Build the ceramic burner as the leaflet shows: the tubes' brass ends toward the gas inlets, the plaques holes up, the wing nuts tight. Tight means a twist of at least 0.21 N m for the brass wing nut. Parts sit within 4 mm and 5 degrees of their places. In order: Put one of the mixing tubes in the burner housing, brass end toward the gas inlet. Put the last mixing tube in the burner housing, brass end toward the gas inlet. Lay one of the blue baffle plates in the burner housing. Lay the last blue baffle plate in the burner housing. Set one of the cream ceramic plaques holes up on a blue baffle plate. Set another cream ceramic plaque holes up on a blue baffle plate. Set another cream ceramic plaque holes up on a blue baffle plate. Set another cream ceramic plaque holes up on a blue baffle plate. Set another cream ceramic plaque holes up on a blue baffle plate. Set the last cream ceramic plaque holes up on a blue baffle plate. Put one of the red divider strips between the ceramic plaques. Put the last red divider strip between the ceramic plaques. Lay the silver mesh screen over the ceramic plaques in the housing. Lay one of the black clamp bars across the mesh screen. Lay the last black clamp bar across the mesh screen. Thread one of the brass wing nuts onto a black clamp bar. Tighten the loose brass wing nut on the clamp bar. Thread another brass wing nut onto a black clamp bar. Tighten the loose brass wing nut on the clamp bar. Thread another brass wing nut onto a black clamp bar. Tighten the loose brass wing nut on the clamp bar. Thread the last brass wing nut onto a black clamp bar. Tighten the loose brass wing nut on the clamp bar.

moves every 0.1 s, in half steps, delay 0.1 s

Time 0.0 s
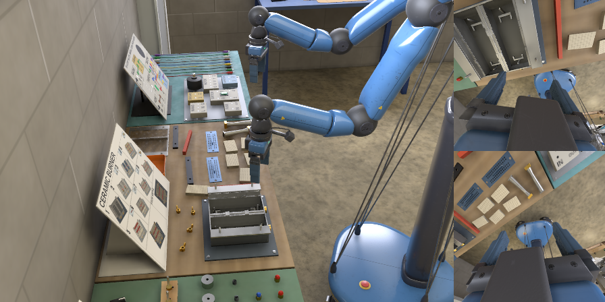C534 R524688660500600500534500594094e600654660 L520718543500600500534500594094e597678554

hold
R503500501499500503500 L506496499
R506502506499500507460 L518490495499498503500
R521506518501500513460 L537480488497494511500
R544512533501502518460 L557468482495490516500
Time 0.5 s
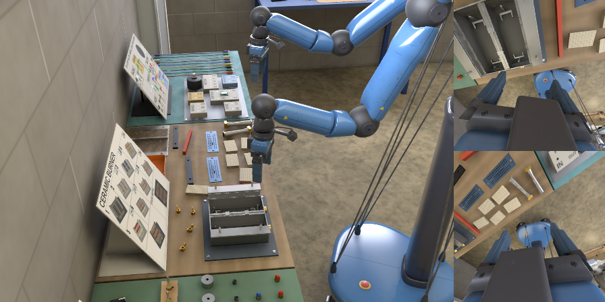C534 R525689661496600500534501594077e601656660 L522716542498600499533501595094e599678554

R564518549501504518468 L574458477495488519500
R580522561502506515500 L584452474495488524500
R588526568504506511500 L584452474495488524500
R592528570504506507500 L576458476496488521500
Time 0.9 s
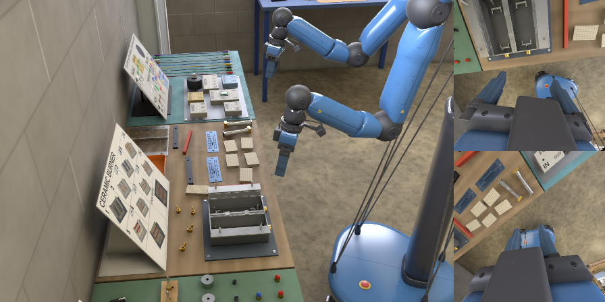C534 R540693672483599501537505593038e618670664 L539707537482598495523509597094e617683555

R594530574505506504500 L556468480497490515500
R596530574504506500500 L534480488498494508500
R599532575503506498500 L518490492497498504500
R600532577503508498500
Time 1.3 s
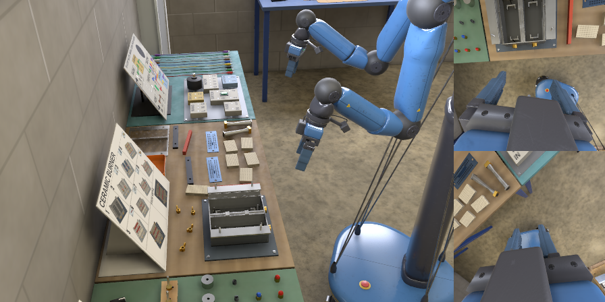C534 R561699688480598505541504591038e638679667 L550701534472596491516513598094e632684558

R601532579505508497500
R603532578506506494500
R602532576505506493500
R602530576503508494500
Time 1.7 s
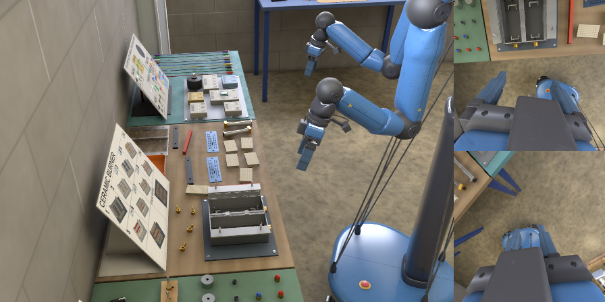C534 R584706705483598509545500589038e656683666 L550700533472596491516514598094e633684559

R603530578502508492500
R605532577501508490500
R605532577501508490500
R605532577499506489500
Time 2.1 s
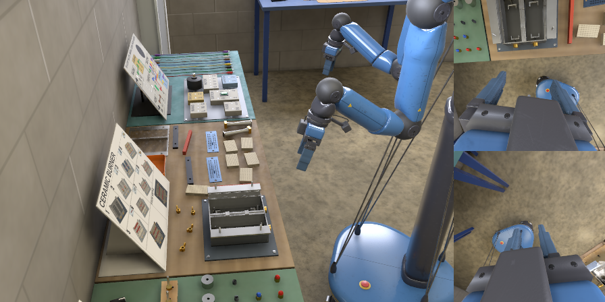C534 R607713722488599510550497586038e665684662 L550701533472596491516514598094e633684559

R605532577496506489500
R602532576496506489500
R604534575492508490500
R604536575490508490500
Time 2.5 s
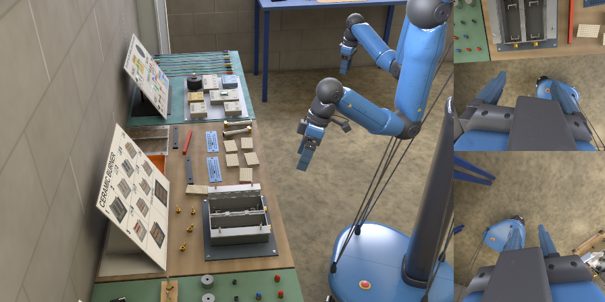C534 R630720738495600507554497584038e665684664 L550701533472596491516514598094e633684559

R596538570491506491500
R586542564493504495500
R563542547496504497500
R536536528
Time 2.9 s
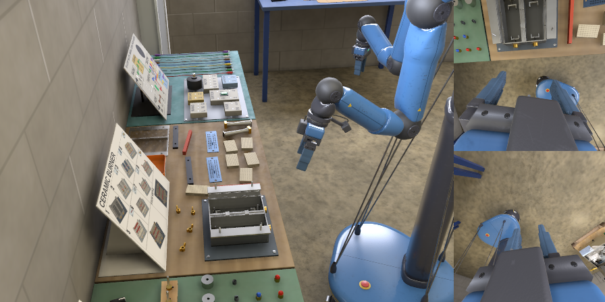C534 R650729752499600500557501582038e665683673 L550700533472596491516514598094e633684559

R516522512
R505508504
hold
hold
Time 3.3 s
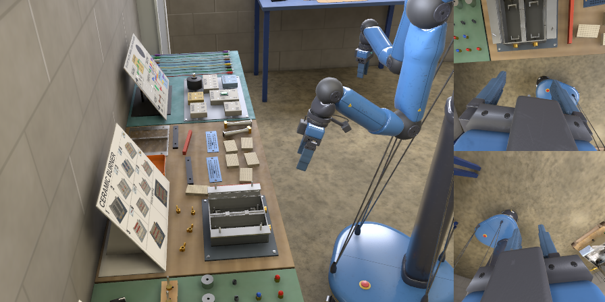C534 R654733754500600500558500581038e665683676 L550701533472596491516514598094e633684559

hold
B502501503
B506503512
B512506523
B518509535
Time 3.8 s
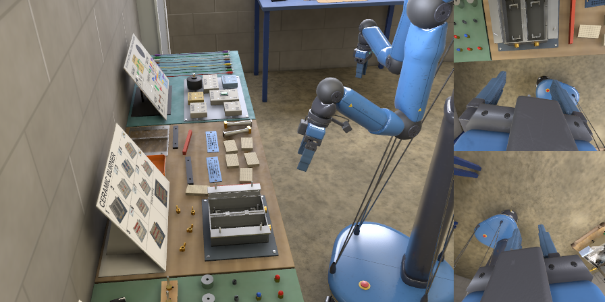C534 R650733754500600500557500582038e663683676 L551700532472595490514514598094e632684558

B523512545
B527515554
B531517561
B534518568
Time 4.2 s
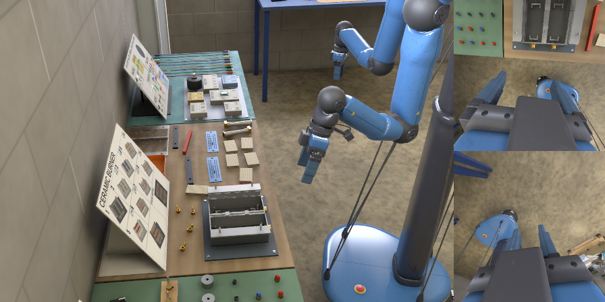C534 R619733749500600500545500589038e642683672 L550700515474596487501514599094e628684552

B535520572
B536521575
B537521576
B537520574
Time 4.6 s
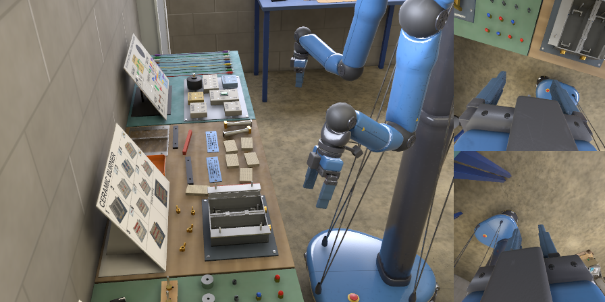C534 R570733731500600500524500597038e610683661 L554700487477596481479514597094e622684540

B536520571
B533518566
B529516559
B525514551
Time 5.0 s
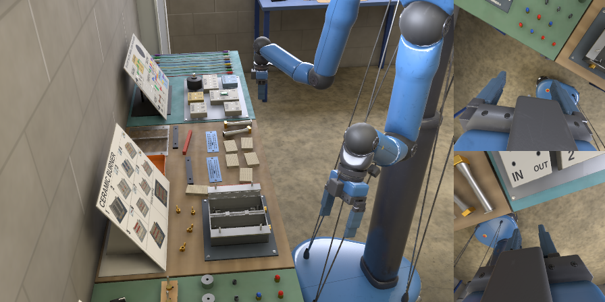C534 R526733702500600500502500600038e580683643 L564701461482596477459514590094e619684528

B521511542
B516508531
B510505520
B504502509
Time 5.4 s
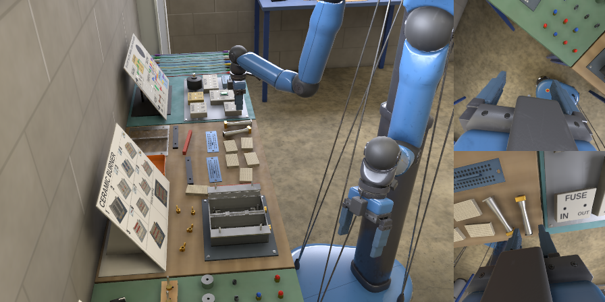C534 R504733680500600500489500599038e565683629 L574701446485596475447514584094e619684520

hold
hold
hold
hold
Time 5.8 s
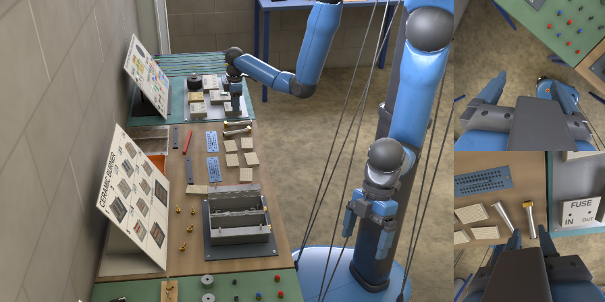C534 R502733678500600500488500599038e563683628 L575700445485596474446514583094e619684520

hold
R502518499
R506538503500502500500
R509546504
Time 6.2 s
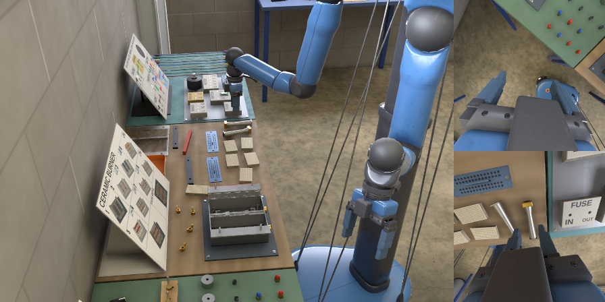C534 R502736678500600500488500599038e564683627 L575701445485596475446514583094e619684520

R507542505500502500500
R504524503
hold
hold
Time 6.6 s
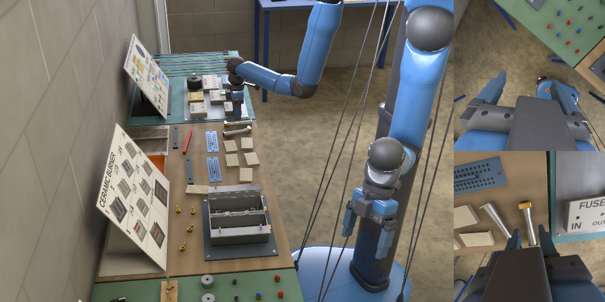C534 R503743679500600500489500599038e564683627 L575700445485596474446514583094e619684520

hold
hold
R501500502
hold
